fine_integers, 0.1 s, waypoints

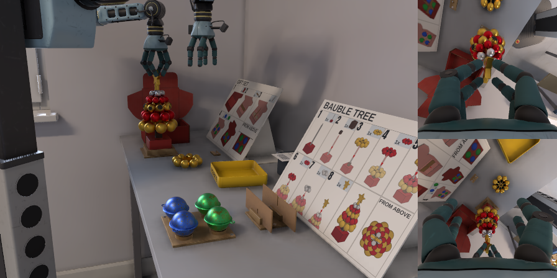R 497 -233 1112, 0 0 -100, -100 -9 0, 100, tips 19 -58 131, 19 58 131, -19 58 131, -19 -58 131. L 483 -40 1069, 0 0 -100, -96 27 0, 14, tips 19 15 131, 19 -15 131, -19 -15 131, -19 16 131. Base. Camera -596 -904 1168, 83 49 -25, 51 -86 0
49680,-23297,111218,-23178,21163,31,9960,1858,-5813,13124,1857,5767,13144,-1857,5764,13145,-1857,-5764,13145,48273,-4041,106906,18913,-25076,-4,1434,1874,1550,13084,1857,-1505,13092,-1857,-1518,13104,-1857,1608,13054,0,0,0

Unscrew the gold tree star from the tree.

49659,-23198,111299,-23138,21146,99,9967,1858,-5812,13182,1857,5806,13134,-1857,5803,13135,-1857,-5804,13135,48256,-3992,106108,20750,-23579,-26,701,1874,1361,13086,1857,-1017,13092,-1857,-1337,13108,-1857,1263,13055,41,-72,9
